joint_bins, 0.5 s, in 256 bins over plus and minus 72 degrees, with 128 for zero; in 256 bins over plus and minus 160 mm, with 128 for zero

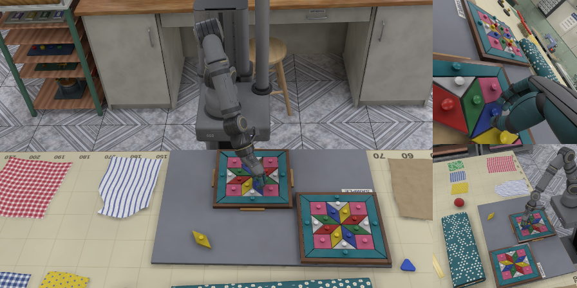R joints 22 15 37 127 36 8 -58, 452 140 50, 0 0 -100, 83 56 0, 19, tips 13 23 105, 21 55 106, 6 55 106. Torso joints 540. Base. Camera 1477 152 1270, -70 -9 -71, -6 100 -7

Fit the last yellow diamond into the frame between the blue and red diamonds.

126 139 112 103 114 144 133 59 128 129 127 128 128 128 127 127 129 128 128 128 128
